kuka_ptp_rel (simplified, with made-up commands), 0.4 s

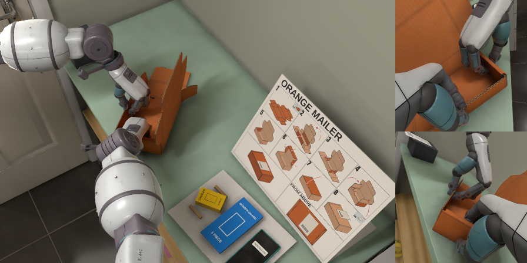R joints 62 42 -85 99 27 -41 50, 671 -61 825, 11 7 -99, 87 47 13, 4, tips 22 50 149, 29 74 153, 6 75 152. L joints 61 25 -63 71 71 -63 -32, 746 51 846, -7 14 -99, -39 91 15, 0, tips 22 -42 152, 27 -60 153, 7 -60 151. Torso joints 564. Base. Camera 259 -704 1932, 42 40 -81, 69 -73 0

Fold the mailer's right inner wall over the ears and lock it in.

R: PTP_REL {A1 -1.64, A2 0.78, A3 1.03, A4 0.94, A5 -3.23, A6 1.19, A7 1.41}
R: GRIP(0.0)
R: SET_thumb({thumb_x 0.0, thumb_y 1.0, thumb_z 0.3})
R: SET_index({index_x 0.4, index_y -4.8, index_z -1.0})
R: SET_middle({middle_x 0.0, middle_y -4.5, middle_z -1.3})
L: PTP_REL {A1 0.01, A2 0.06, A3 0.01, A4 0.12, A5 -0.02, A6 -0.01, A7 0.05}
